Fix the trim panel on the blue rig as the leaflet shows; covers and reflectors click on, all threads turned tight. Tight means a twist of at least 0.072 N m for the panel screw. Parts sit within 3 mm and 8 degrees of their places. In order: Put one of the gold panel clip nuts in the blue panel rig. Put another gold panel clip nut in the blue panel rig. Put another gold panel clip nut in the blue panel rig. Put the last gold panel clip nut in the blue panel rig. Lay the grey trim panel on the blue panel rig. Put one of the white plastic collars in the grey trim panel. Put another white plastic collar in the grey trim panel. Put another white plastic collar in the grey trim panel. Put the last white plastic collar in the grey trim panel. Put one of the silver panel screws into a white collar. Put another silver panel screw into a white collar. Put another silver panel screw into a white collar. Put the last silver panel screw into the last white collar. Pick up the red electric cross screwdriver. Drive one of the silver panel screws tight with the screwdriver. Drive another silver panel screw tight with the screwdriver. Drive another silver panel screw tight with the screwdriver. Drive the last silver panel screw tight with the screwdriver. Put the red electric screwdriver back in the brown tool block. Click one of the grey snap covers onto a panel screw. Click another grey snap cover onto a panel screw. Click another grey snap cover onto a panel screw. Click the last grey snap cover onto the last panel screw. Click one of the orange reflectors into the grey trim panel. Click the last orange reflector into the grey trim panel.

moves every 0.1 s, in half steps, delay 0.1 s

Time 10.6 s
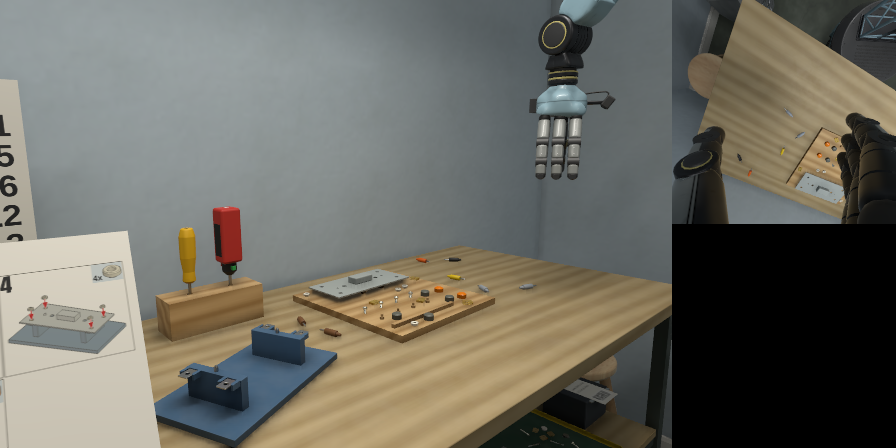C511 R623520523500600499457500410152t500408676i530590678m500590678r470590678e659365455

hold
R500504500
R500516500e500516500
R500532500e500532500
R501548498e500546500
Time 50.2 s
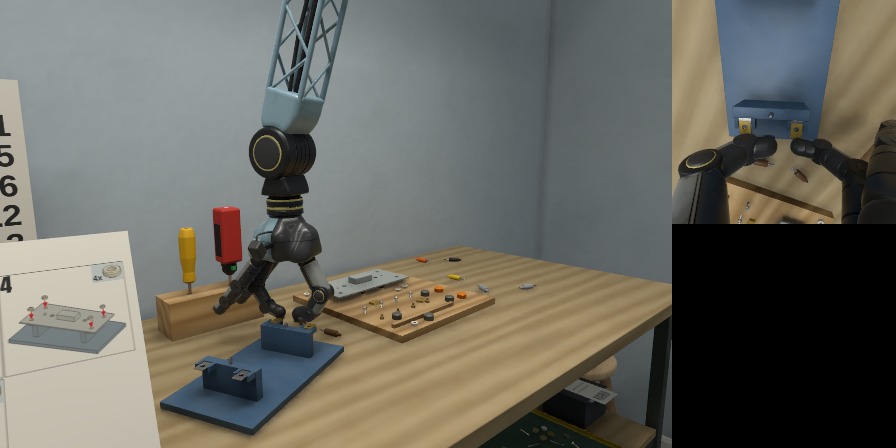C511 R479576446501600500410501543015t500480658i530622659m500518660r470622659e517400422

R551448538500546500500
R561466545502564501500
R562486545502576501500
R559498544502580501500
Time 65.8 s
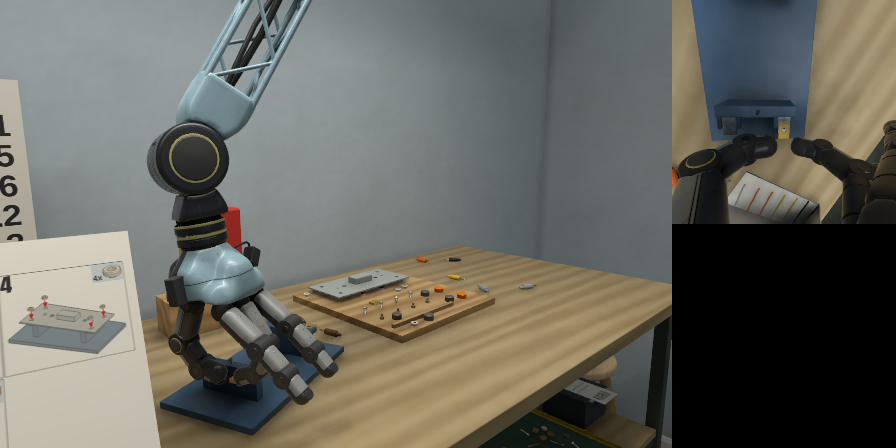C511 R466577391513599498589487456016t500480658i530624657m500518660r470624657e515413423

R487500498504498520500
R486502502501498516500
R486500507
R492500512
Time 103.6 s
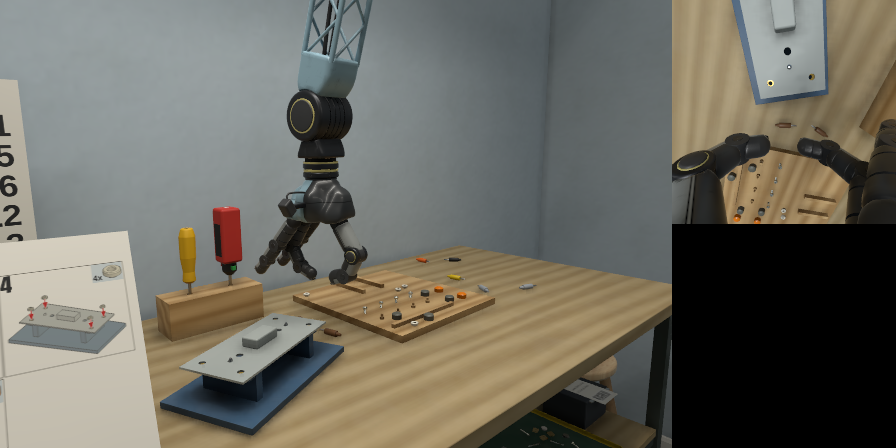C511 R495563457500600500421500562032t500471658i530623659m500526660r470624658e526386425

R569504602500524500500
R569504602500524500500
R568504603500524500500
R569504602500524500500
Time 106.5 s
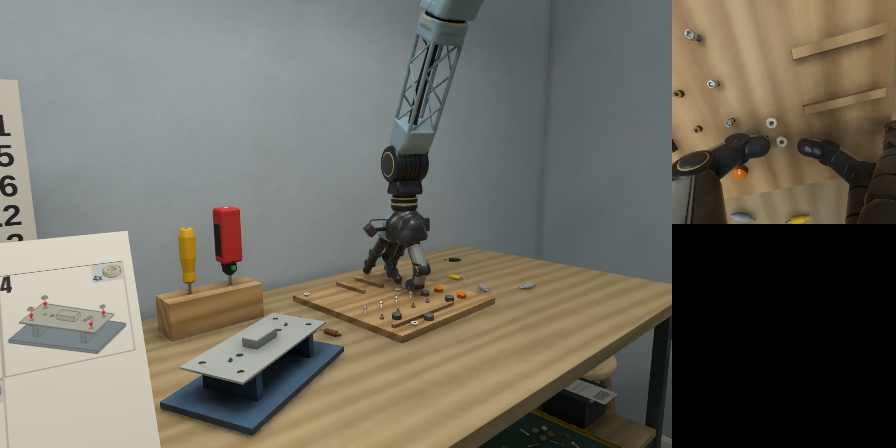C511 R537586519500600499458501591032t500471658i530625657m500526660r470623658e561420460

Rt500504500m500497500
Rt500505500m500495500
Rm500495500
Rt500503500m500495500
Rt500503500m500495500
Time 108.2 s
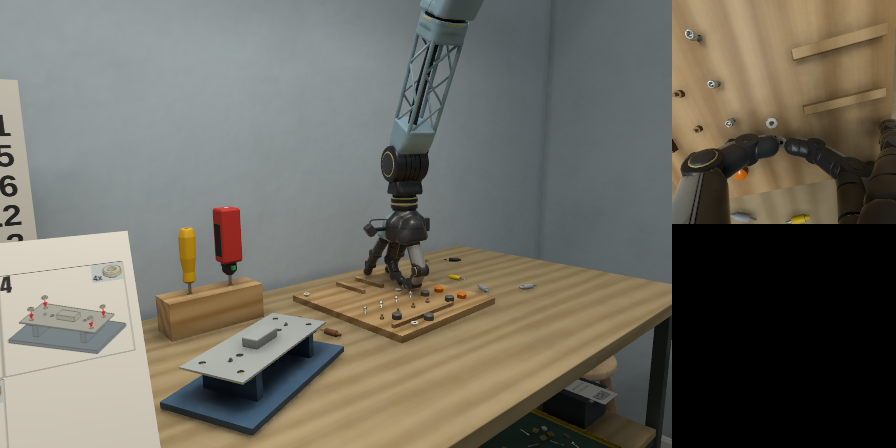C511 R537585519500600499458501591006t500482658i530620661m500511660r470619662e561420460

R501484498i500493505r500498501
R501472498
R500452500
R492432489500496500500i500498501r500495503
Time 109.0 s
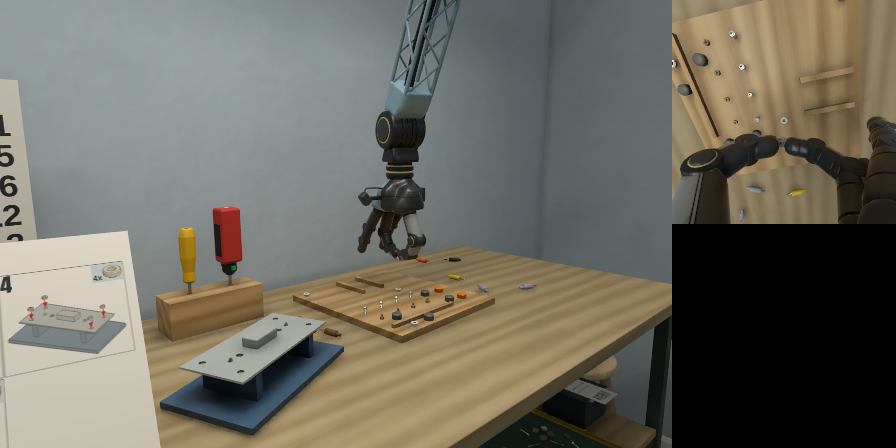C511 R532566510500600500453500588006t500482658i530611667m500511660r470611667e559400456

R433496390499480497500
R434500388498478499500
R434500388498476499500
R435502387498476499500
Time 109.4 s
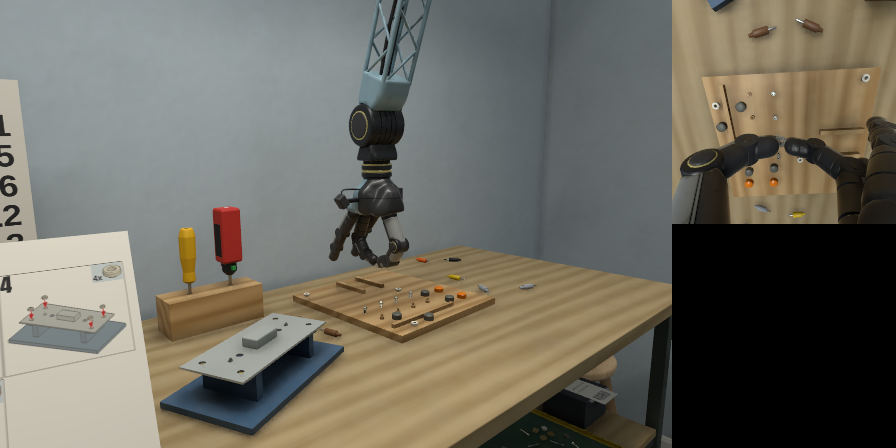C511 R518565487500600500440500580006t500482658i530611668m500511660r470611667e547393447

R432500388498476499500
R434498388498478499500
R434500388498480499500
R435502389500480500500
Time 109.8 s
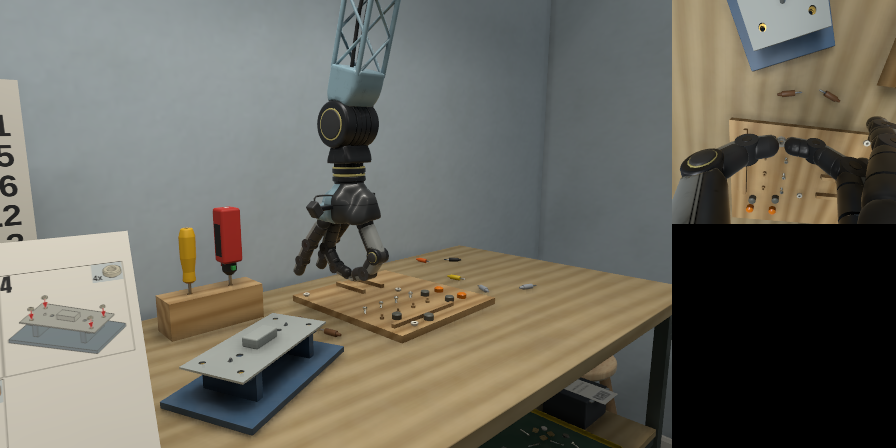C511 R504565464501600500428501569006t500482658i530611668m500511660r470611667e534389435

R437502395500482500500
R446504405500486500500
R455512423498490499500
R470522448498494499500
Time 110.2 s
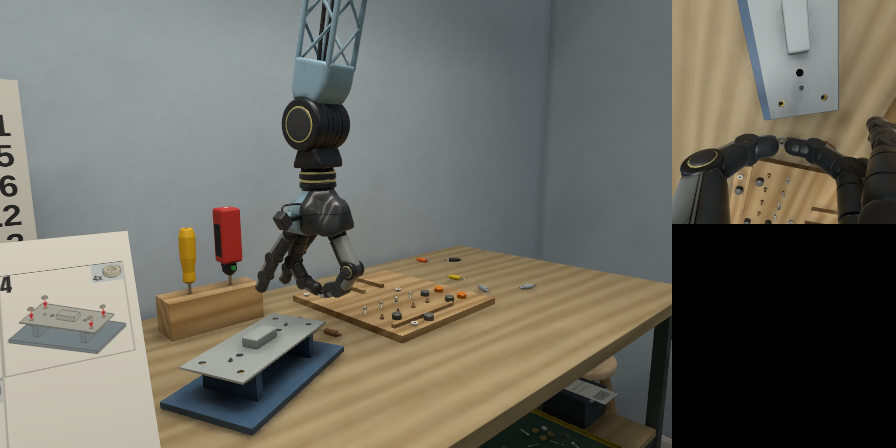C511 R492566443501600500420501560006t500482658i530611668m500511660r470611667e522387422

R483528474499496502500
R495526491
hold
R500502500500500500500
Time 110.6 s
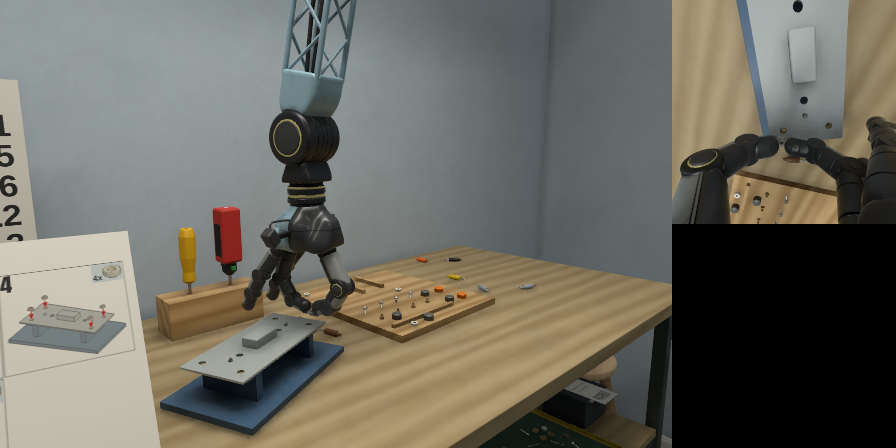C511 R489572438501600500418501558006t500482658i530611668m500511660r470611667e517392418

hold
hold
hold
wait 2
R496504498499500502500
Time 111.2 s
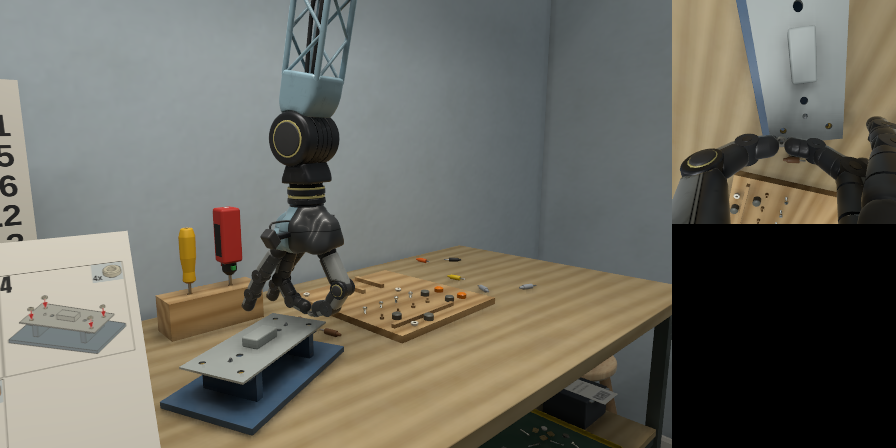C511 R489571438501600500418501558006t500482658i530611668m500511660r470611667e517392418

R495506496496500503500
R495508496496500503500
R495508496496500503500
R497508496
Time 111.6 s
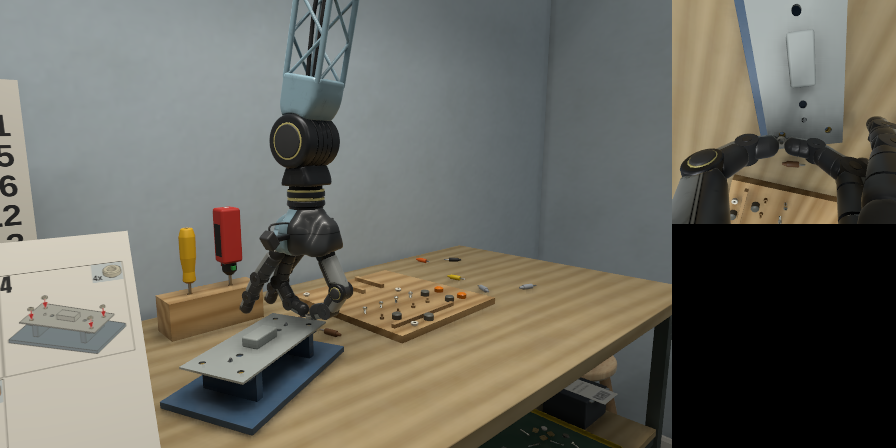C511 R488573437499600498418501558006t500482658i530611668m500511660r470611667e518393420

R498508499499500502500
R500508500
R500508500
R500506500
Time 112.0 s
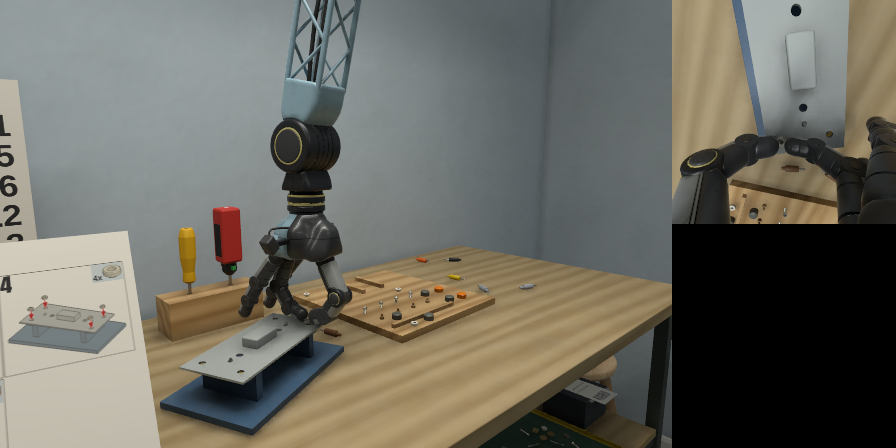C511 R487575437498600497418500558006t500482658i530611668m500511660r470611667e518395421

R500506500
hold
hold
hold
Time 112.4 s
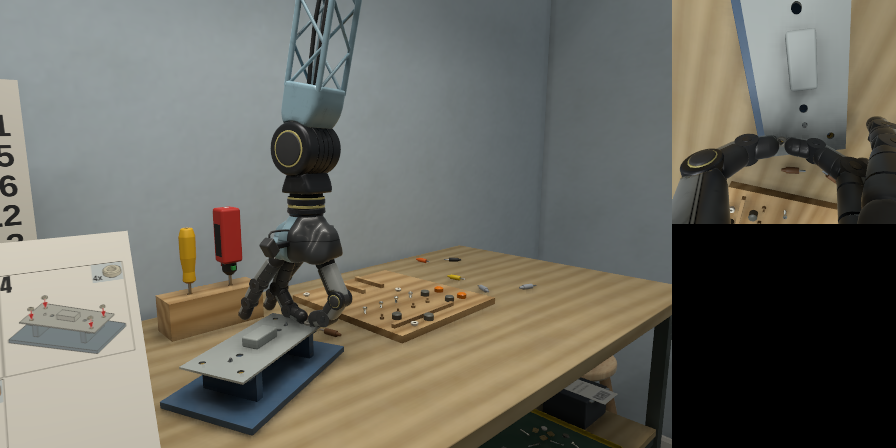C511 R487575437498600497418500558006t500482658i530611668m500511660r470611667e518396422

Rt500501500m500498499
Rt500500501m500499500
Rt500499500m500501500
hold
Rt500498500m500502500
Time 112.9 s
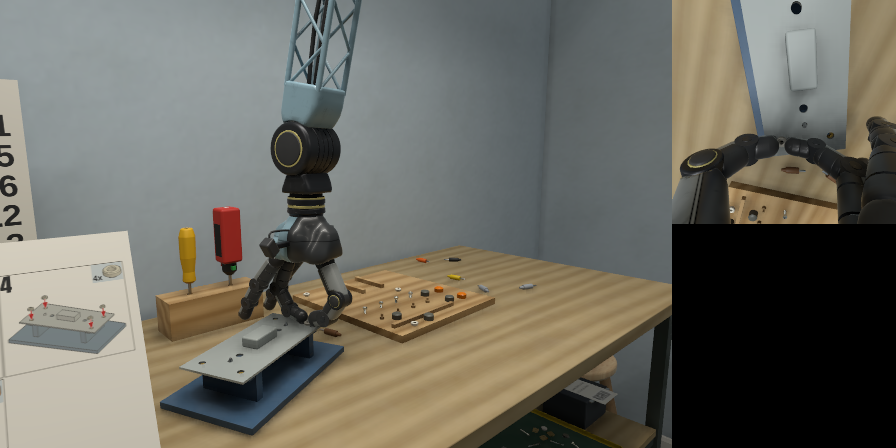C511 R487575437498600497418500558006t500482658i530611668m500511660r470611667e518396422

Rt500497500m500503500
Rt500495500m500505500
Rt500494500m500505500
hold
Rt500496501m500501501
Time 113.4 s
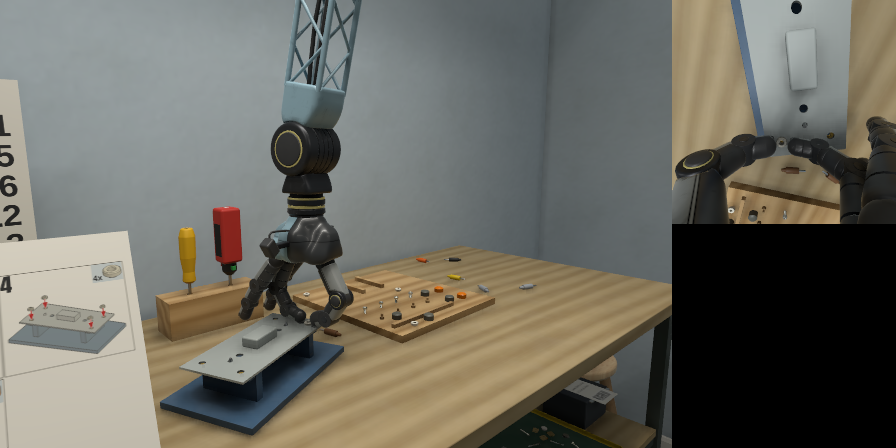C511 R487575437498600497418500558015t500478657i530611668m500515660r470611667e518396422

R501488498
R501464498
R507444512500502500500t500502500i500505497m500501500r500504497
R520436536500506500500t500504500i500509493r500509494
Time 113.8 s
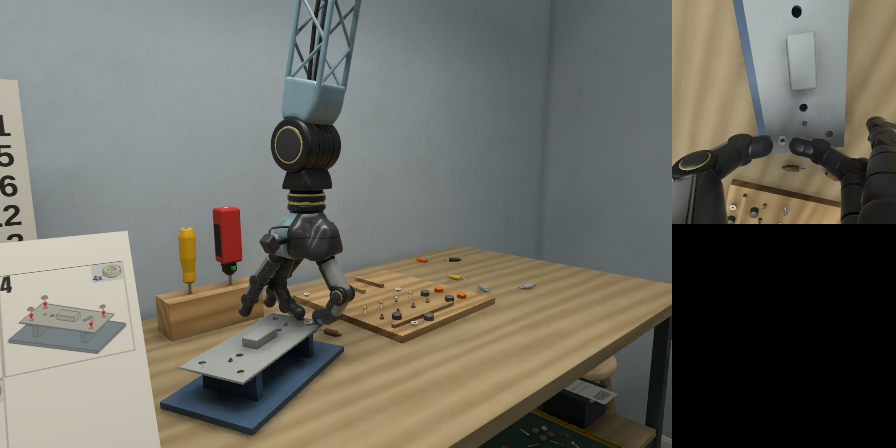C511 R487573437498600497418500558019t500474658i530611668m500517661r470611667e519393421

R539452567501514498500t500505500i500510492r500510493
R555476593501522498500i500508493r500508494
R564496608501530498500m500501500r500504496
R568504612500534500500i500503497r500503497
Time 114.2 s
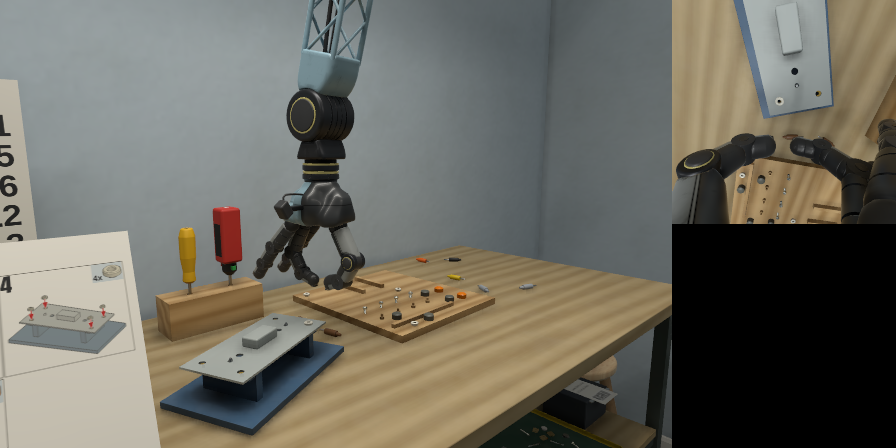C511 R494563449498600498424500565016t500478658i530621660m500517660r470621660e527385426

R568506612500538500500t500501500r500502498
R566506612501540498500r500505496
R565504611501542498500
R565504611501542498500i500501500r500503497
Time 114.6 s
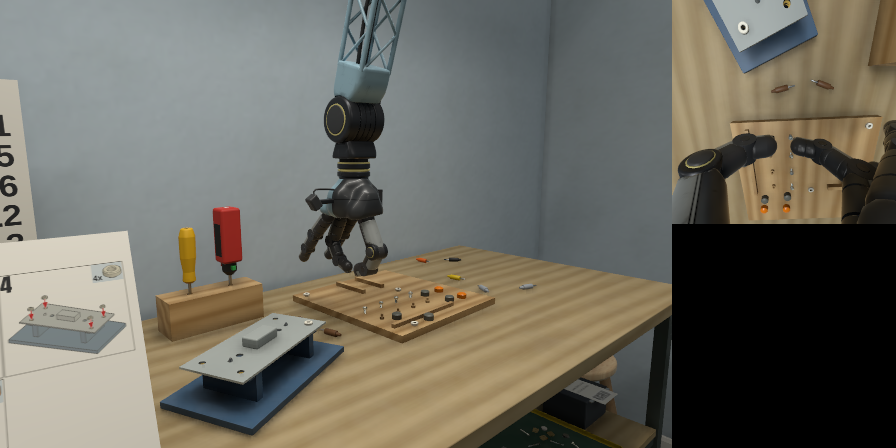C511 R508564472499600499444500583016t500479658i530624657m500518661r470622659e538388438

R568506612501540498500
R566506612501538498500
R564510606503536499500
R561518600503532499500
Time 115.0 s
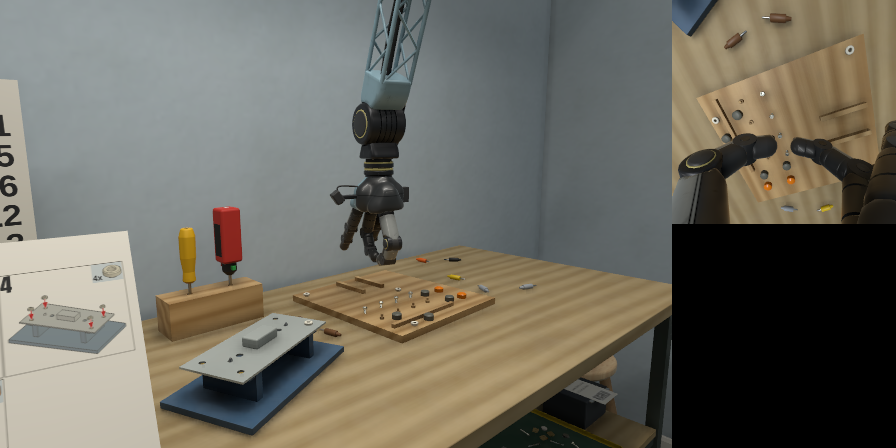C511 R522565496500600499471501596016t500480658i530625657m500518661r470625657e547394447

R550536581501526498500
R530558552500518500500
R512566521502510501500
R505556504
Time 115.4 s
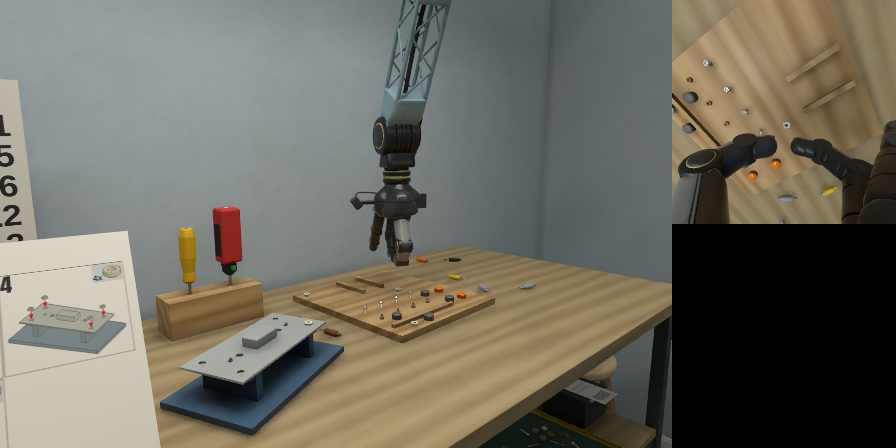C511 R532572512501600498490502599016t500480658i530625657m500518661r470625656e553406454

R500536500
R498516499
hold
hold
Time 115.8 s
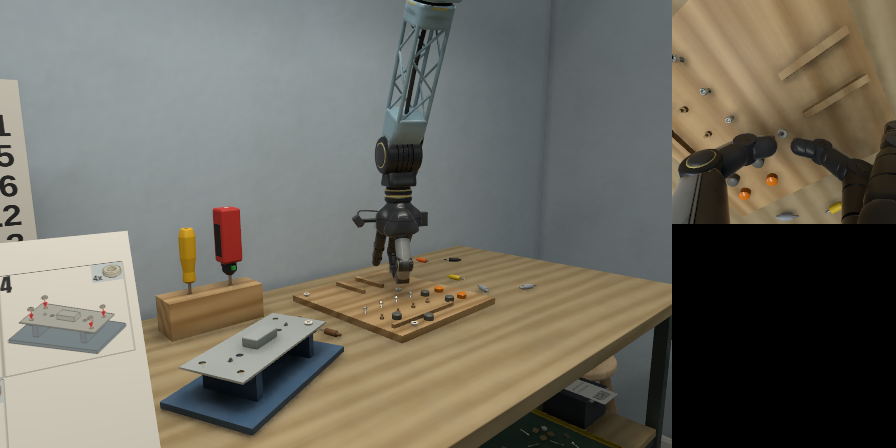C511 R533581513500600499492501600015t500480658i530625657m500518661r470625656e553414456

hold
hold
R499506502
R499514502
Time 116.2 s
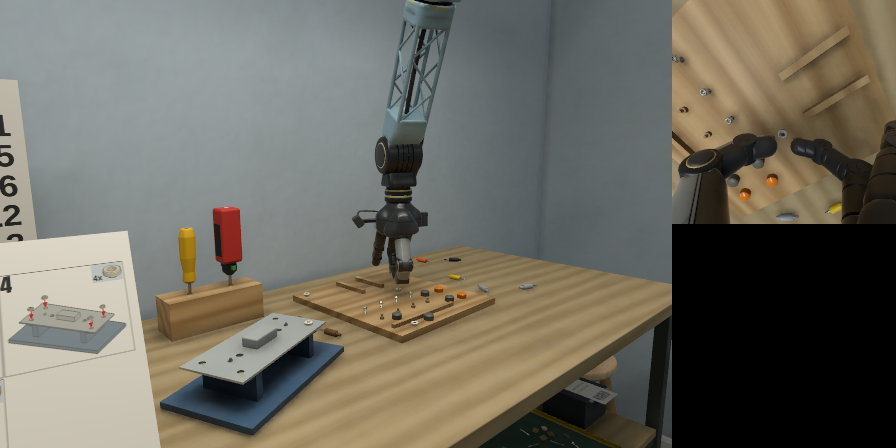C511 R533581513500600499492501600015t500480658i530625657m500518661r470625656e553413455

R500520500
R500522500
R500516500
R500510500
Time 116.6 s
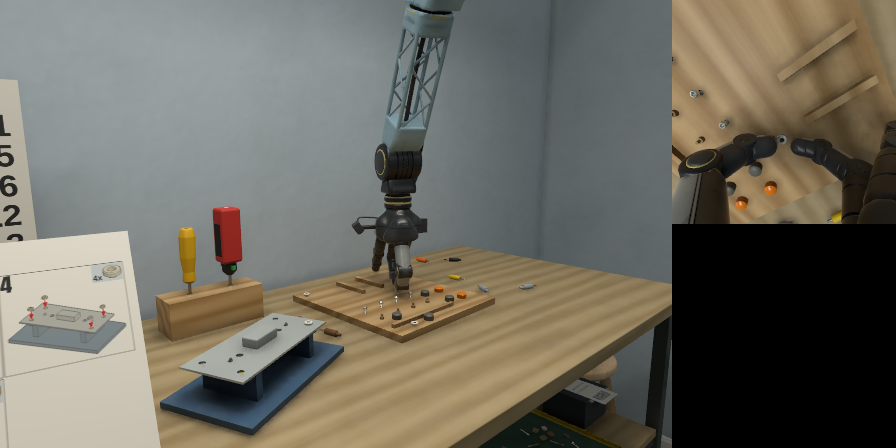C511 R533585513500600499492501600015t500480658i530625657m500518661r470625656e553417456

R500504500
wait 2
Rt500502500m500498500
Rt500505500m500494500
hold
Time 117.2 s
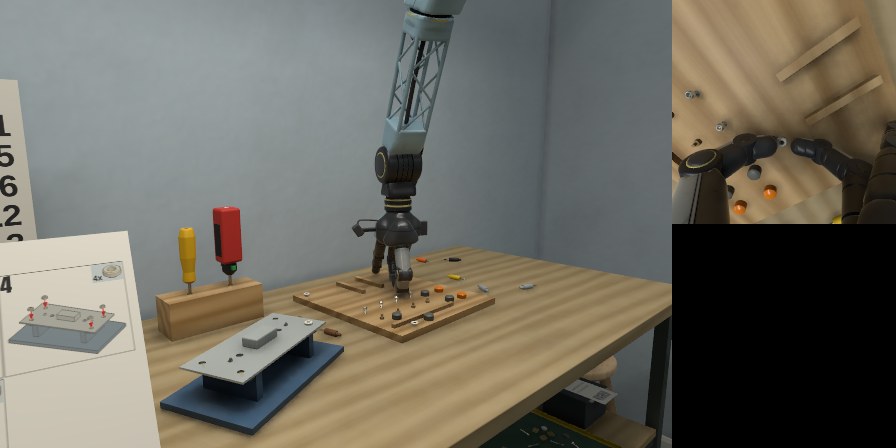C511 R533586513500600499492501600015t500480658i530625657m500518660r470625656e553418456

Rt500504500m500494500
Rt500504500m500494500
Rt500500499m500498498r500499501
Rt500501498i500497503m500497497r500494505
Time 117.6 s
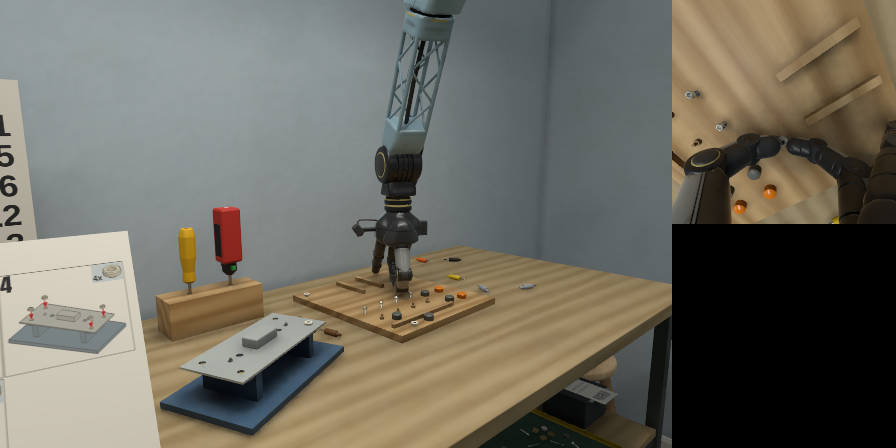C511 R533585514500600499492501600006t500484659i530625657m500513661r470625656e553418456

R500498500i500495505r500493506
R500492500t500503498i500494505m500496498r500492506
R500486500i500495504m500496499r500492506
R500478500
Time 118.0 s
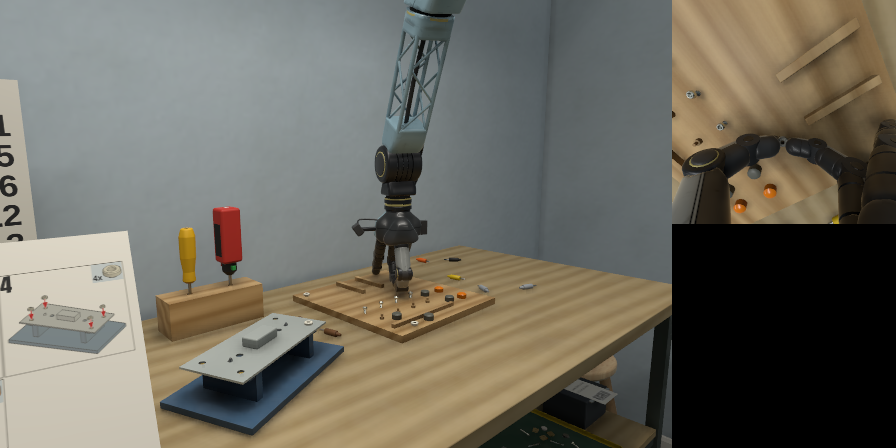C511 R533585513500600499492501600006t500483658i530619662m500512660r470618662e553417456

R500460500i500501499r500495503
R497442496
R484426477500494500500
R468422456500488500500
